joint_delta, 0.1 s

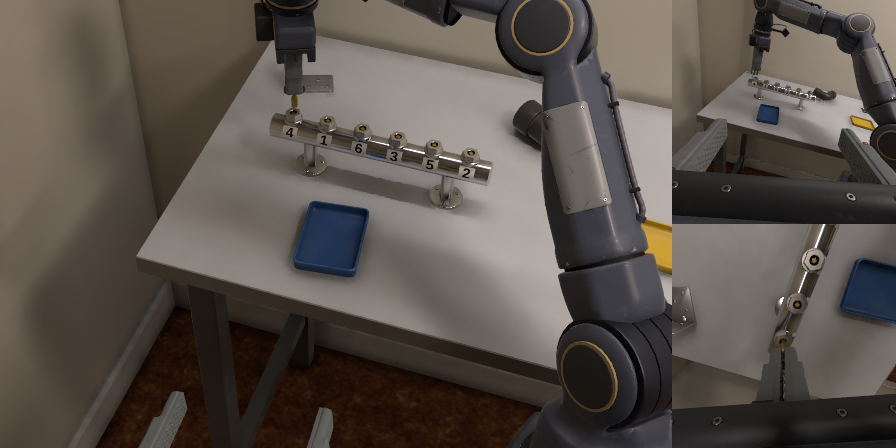R joints 41 37 39 50 -43 95 -38, 518 -494 140, 0 -1 -100, -41 91 -1, 2. L joints 2 2 1 119 65 71 70, 360 46 255, 9 -98 -18, -99 -12 13, 110. Torso joints 429. Camera 185 394 894, 20 -65 -73, -95 -31 2

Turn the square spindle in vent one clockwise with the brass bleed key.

R527490539516487509246498
